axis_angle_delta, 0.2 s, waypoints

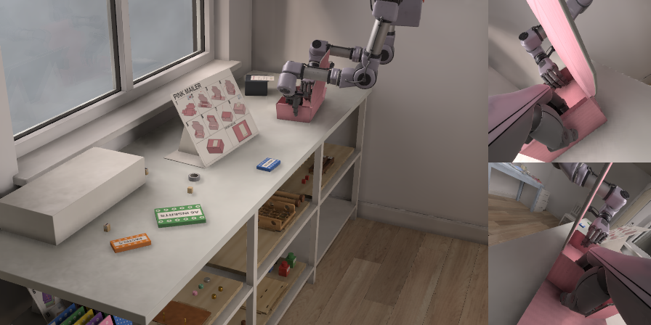R 357 -146 817, -3 14 -99, 9 99 14, 14, tips 15 34 124, 22 61 125, 5 63 125, -12 62 121, -31 63 110. L 392 84 823, 0 -21 -98, 10 97 -20, 5, tips 14 -36 124, 21 -55 123, 5 -55 124, -12 -44 57, -28 -40 51. Base. Camera -43 2796 1793, 22 -89 -41, -97 -24 1

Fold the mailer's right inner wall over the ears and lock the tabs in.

right position: -0.1 -0.1 0.0; gripper: 1.0; thumb: 0.0 0.2 0.0; index: 0.0 -0.2 0.0; middle: 0.0 -0.2 0.0; ring: 0.0 -0.1 0.0; little: 0.0 -0.1 0.0
left position: -0.3 -0.1 -0.5; rotation: -0.17 0.97 0.14 1.2; gripper: 0.0; thumb: 0.5 -2.4 -1.0; index: -0.1 0.5 -0.2; middle: 0.0 0.7 -0.3; ring: 0.0 0.1 -0.1; little: 0.0 0.0 0.0
base: 0.0 0.0 0.0
